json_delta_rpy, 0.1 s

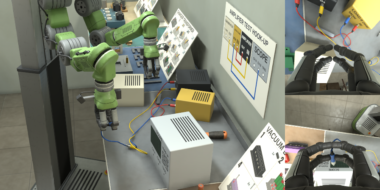R 401 -556 249, 0 0 -100, -55 84 0, 0, tips 18 -6 130, 18 4 131, -18 11 129, -18 -11 130. L 412 55 148, 10 -15 -98, 52 -84 18, 1, tips 18 10 143, 18 -7 145, -18 -8 144, -18 9 144. Base. Camera 806 -1637 1014, -22 84 -49, 97 25 0

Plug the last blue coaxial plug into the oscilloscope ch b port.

{"right": {"position": {"x": -4.0, "y": -15.1, "z": 8.6}, "rotation": {"roll": 0.1, "pitch": 0.0, "yaw": -0.9}, "thumb": {"thumb_x": -0.4, "thumb_y": -4.5, "thumb_z": 3.0}, "index": {"index_x": 0.0, "index_y": 6.4, "index_z": 4.5}, "middle": {"middle_x": 0.0, "middle_y": 6.0, "middle_z": 3.7}, "ring": {"ring_x": 0.0, "ring_y": -5.6, "ring_z": 3.8}}, "left": {"grip": 0.00, "thumb": {"thumb_x": 0.0, "thumb_y": -9.7, "thumb_z": -4.6}, "index": {"index_x": 0.0, "index_y": 13.5, "index_z": -8.2}, "middle": {"middle_x": 0.0, "middle_y": 13.7, "middle_z": -8.3}, "ring": {"ring_x": 0.0, "ring_y": -13.4, "ring_z": -8.2}}}
